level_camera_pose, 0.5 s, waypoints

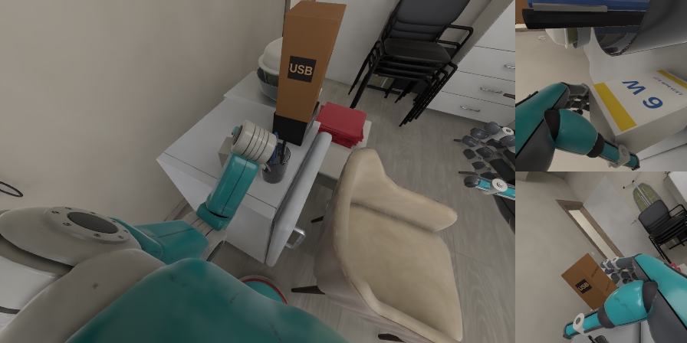R 215 124 109, -76 -16 63, 64 -10 76, 63, tips 10 -8 81, 14 69 82, 3 70 83, -8 70 80, -19 69 68. L -57 328 306, -56 81 17, -29 0 -96, 63, tips 10 9 81, 13 -68 82, 3 -64 82, -8 -64 80, -18 -63 70. Camera 427, 0 81 58, 100 0 0
R554531277424484563564490576063t500500500i500500500m500500500r500500500l500500500 L486582327444581517471500404063t500500500i500500500m500500500r500500500l500500500

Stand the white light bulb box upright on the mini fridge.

L486582327444581517471500404045t500479503i500510503m500508500r500504501l499502501
